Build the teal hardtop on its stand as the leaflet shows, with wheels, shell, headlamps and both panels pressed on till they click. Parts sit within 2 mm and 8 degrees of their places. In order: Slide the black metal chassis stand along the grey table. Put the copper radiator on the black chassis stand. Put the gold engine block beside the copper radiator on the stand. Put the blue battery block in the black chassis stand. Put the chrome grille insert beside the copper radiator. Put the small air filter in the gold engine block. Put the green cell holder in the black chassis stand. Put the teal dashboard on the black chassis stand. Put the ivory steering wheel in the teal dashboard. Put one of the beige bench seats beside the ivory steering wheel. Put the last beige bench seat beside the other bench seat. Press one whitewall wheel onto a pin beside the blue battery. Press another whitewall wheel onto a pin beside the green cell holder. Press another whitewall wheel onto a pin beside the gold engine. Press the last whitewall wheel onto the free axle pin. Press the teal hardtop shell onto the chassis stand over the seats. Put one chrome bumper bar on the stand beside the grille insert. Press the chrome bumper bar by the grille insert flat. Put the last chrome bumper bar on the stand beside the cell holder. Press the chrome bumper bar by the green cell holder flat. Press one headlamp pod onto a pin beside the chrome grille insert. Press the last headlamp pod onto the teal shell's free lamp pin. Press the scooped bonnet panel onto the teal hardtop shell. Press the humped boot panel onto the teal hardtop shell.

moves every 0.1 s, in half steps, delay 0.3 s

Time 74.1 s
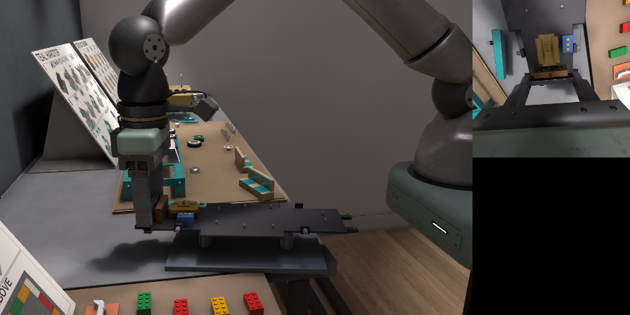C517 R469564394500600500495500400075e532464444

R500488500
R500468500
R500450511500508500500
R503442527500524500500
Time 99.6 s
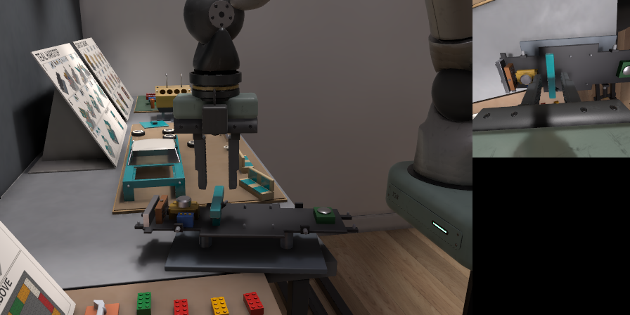C517 R494552398501600499600499502032e565442421

R505510625497460493500
R504510623497460493500
R502510624497460493500
R502510624495460493500
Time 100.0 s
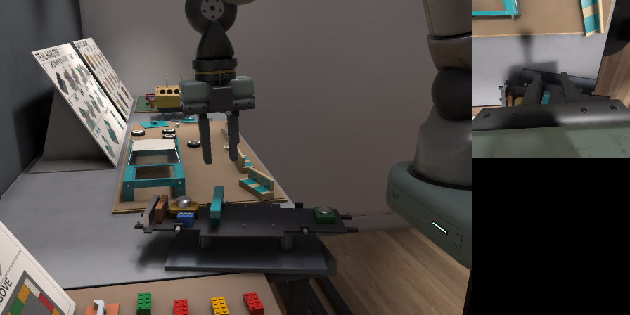C517 R494552424506600498595495531032e564440432

R505510625495460493500
R505508625495460493500
R502508624493460494500
R502510624493460494500
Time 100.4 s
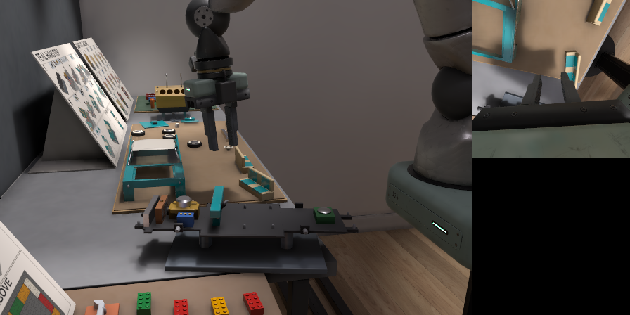C517 R495554452512599497581492558032e559442442

R504510623493460494500
R502510624491460495500
R503514621491462495500
R504520618491462495500
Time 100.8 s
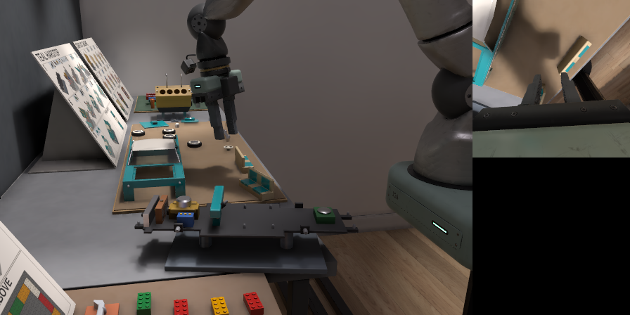C517 R496556480518598496559492580032e553447454

R502524604491466495500
R500530581494472496500
R502534554497480497500
R501534532497488499500
